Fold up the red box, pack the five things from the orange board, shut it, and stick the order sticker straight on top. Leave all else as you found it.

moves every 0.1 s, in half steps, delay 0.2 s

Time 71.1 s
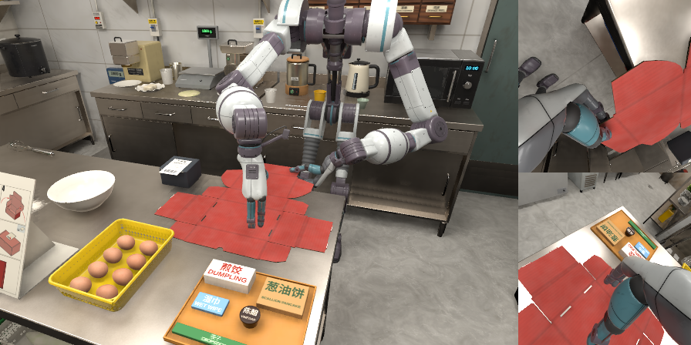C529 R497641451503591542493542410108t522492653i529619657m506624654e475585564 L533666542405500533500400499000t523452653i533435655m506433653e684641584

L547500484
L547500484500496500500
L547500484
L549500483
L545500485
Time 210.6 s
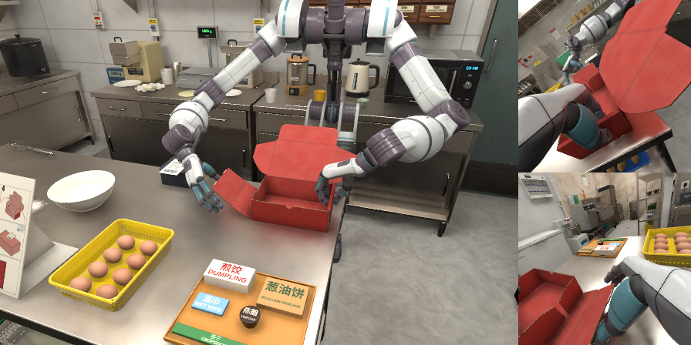C529 R465651481569572494488503401108t521494653i530622655m506622655e441606623 L555652473491600503595509470003t521454653i527431655m506430654e668609532

R552476466534476501500
R555484464535480503500
R557492462535480503500
R565498461530482507500
R571502465522486509500t502501501 Li502521491m500508496
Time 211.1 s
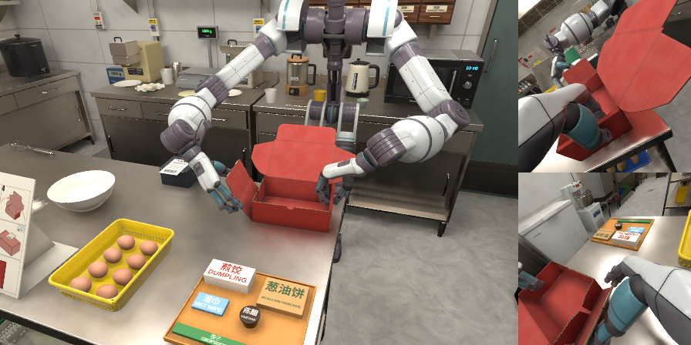C529 R479643473567567532509535407108t521493653i530622655m506622655e448596596 L556652473491600503595509470003t521454653i527431655m506431654e668609532

R561506479508504512500
R543506496496524514500e471514539
R530506509490532520500 Li497518493m500507497
R533502510487530523500t501502500
R535504505484522529500
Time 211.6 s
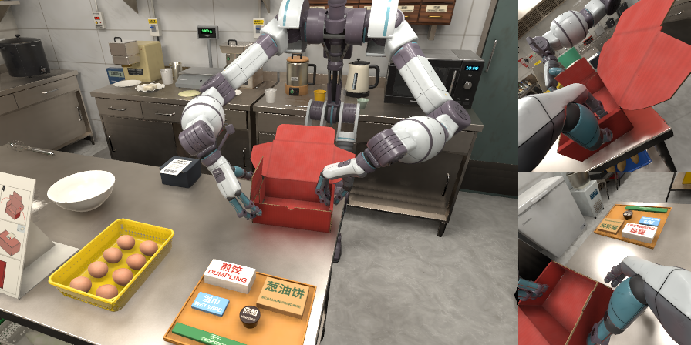C529 R493643468562569537503545411109t522493654i530622655m506622655e455592584 L556652472491600503595509470003t524455653i533431655m505431654e668609532

R537510502484516533500 Li499519492
R534516501482512536500t503503501
R528518503482508536500
R523516505481506538500t505503501
R521516506481504538500t504504501 Li497518492
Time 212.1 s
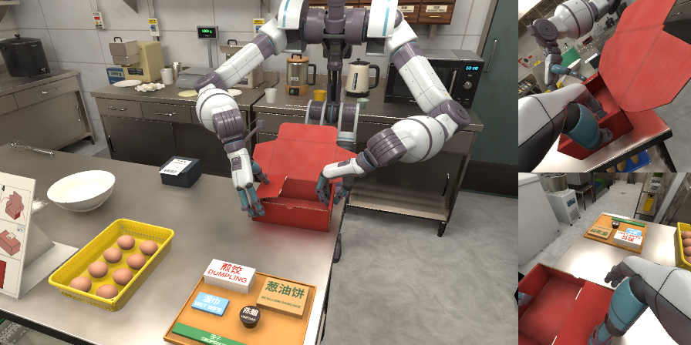C529 R499645469548586520480532408109t519492653i530622655m506622655e448592594 L556652473491600503595509470003t523454653i531431655m505431654e668609532

R516518505481502538500
R512520504483502537500t500503500
R508520504484500539500
R506522504484498539500t497502500 Lt502473489i500520492
R501522504484496539500e506506498
